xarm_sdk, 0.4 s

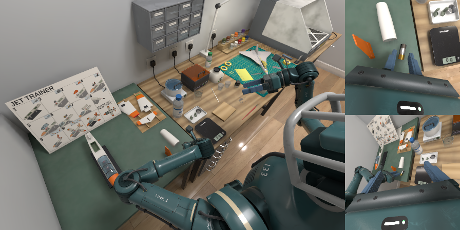R 430 -145 1109, 48 70 -53, 56 -71 -43, 110. L 404 119 844, 54 -5 -84, -11 -99 -1, 31. Base. Camera 91 378 1582, 55 -28 -78, -42 -91 2
right.set_servo_cartesian([429.5, -145.1, 1108.7, -141.1, -47.1, 7.4])
right.set_gripper_position(850)
left.set_servo_cartesian([404.0, 118.7, 843.9, -179.5, -32.7, -6.5])
left.set_gripper_position(239)
base.move(0.0, 0.0, 0.0)

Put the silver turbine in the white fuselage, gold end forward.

right.set_servo_cartesian([429.5, -145.0, 1108.6, -141.0, -47.2, 7.4])
left.set_servo_cartesian([406.6, 118.7, 837.8, -179.8, -32.8, -6.4])
